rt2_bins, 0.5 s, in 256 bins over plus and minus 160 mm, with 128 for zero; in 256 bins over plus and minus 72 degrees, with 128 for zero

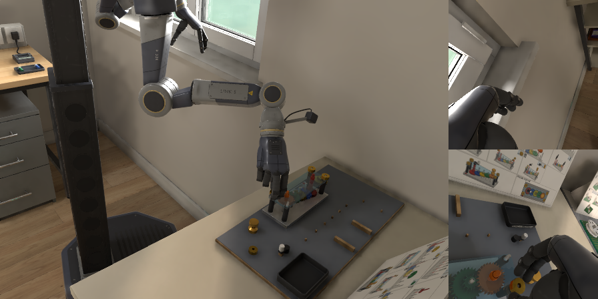R 307 -524 93, 0 0 -100, -36 -93 0, 21, tips 16 29 124, 24 65 125, 6 65 125, -10 40 59, -22 40 54. L 315 178 252, -16 6 -98, -93 34 17, 96, tips 15 12 123, 21 -106 124, 4 -106 125, -13 -107 122, -28 -104 102. Base. Camera -162 -1142 671, 39 76 -53, 91 -41 8

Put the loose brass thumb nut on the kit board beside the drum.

0 128 128 126 127 128 78 195 128 127 128 128 129 128 128 129 128 128 128 130 127 128 130 128 127 128 128 128 128 0 128 128 128 128 128 128 128 128 128 128 128 128 128 128 128 128 128 128
